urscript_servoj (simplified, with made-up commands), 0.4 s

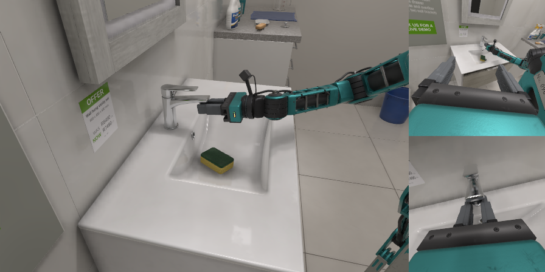R joints -31 42 29 108 -25 -44 -103, 371 -649 899, 62 -76 -17, -77 -63 0, 22. L joints 48 26 -2 141 -88 86 12, 312 64 1191, 26 -93 -26, -96 -28 1, 94. Torso joints 169. Camera 729 -57 1275, -43 -70 -57, -85 52 0
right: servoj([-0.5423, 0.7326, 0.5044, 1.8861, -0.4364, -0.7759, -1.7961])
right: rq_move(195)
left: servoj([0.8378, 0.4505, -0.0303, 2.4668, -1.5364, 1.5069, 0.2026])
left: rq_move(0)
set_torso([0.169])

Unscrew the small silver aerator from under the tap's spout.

right: servoj([-0.5027, 0.7229, 0.4793, 1.8936, -0.4541, -0.8479, -1.8031])
right: rq_move(255)
left: servoj([0.8359, 0.4512, -0.0273, 2.4677, -1.5343, 1.5071, 0.2017])
